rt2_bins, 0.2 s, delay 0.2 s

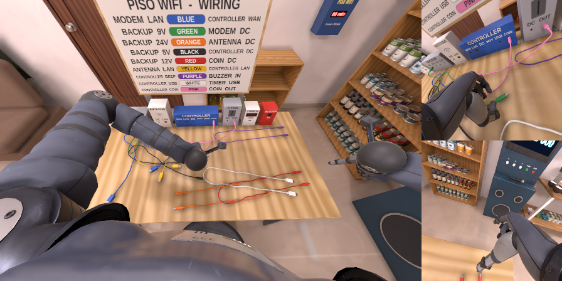R 451 -421 163, 34 3 -94, 10 -100 0, 72, tips 15 -12 123, 15 106 124, 6 43 74, -10 40 66, -21 39 60. L 431 135 29, 10 -14 -99, -80 -60 0, 11, tips 17 -29 106, 17 -66 108, 6 -43 74, -10 -40 66, -21 -39 60. Base. Head 13 54. Camera 121 17 623, 57 13 -81, 22 -97 0

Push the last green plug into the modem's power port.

0 128 128 128 128 128 128 65 128 128 128 128 128 128 128 128 128 128 128 128 128 128 128 128 128 120 128 128 128 226 128 128 128 128 128 128 128 128 128 128 128 128 128 128 128 128 128 128 128 128
